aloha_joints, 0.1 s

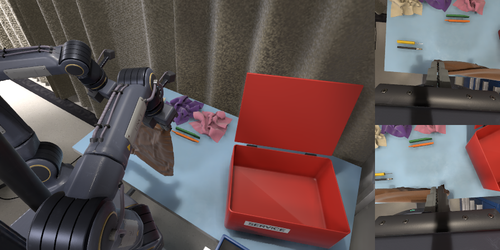R joints 29 -21 58 106 -10 74 25, 322 -120 346, 37 1 -93, 2 -100 0, 2. L joints -38 -3 14 104 -29 81 54, 320 79 345, 38 0 -93, 1 -100 0, 2. Torso joints 515. Base. Camera -65 -451 868, 59 38 -72, 54 -84 0
[-0.664, -0.048, 0.246, 1.824, -0.511, 1.410, 0.947, 0.02, 0.512, -0.359, 1.006, 1.859, -0.172, 1.288, 0.444, 0.02, 0.515, 0.000, 0.000, 0.000]

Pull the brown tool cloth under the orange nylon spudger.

[-0.668, -0.055, 0.251, 1.828, -0.512, 1.415, 0.953, 0.03, 0.500, -0.375, 0.994, 1.865, -0.165, 1.288, 0.440, 0.00, 0.515, -0.019, 0.000, 0.000]
